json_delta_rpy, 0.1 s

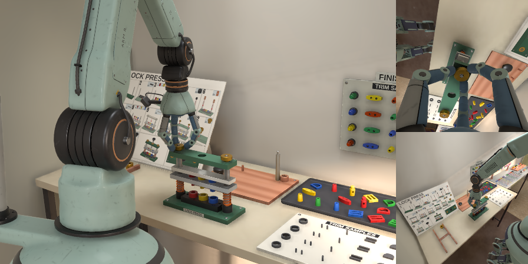R 379 -3 168, -1 0 -100, 89 -46 -1, 29, tips 0 -23 144, 22 8 145, -16 14 144. Base. Camera -826 -505 610, 89 33 -30, 34 -94 -3

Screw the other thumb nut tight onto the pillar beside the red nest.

{"arm": {"position": {"x": -0.1, "y": 0.0, "z": 7.9}}}
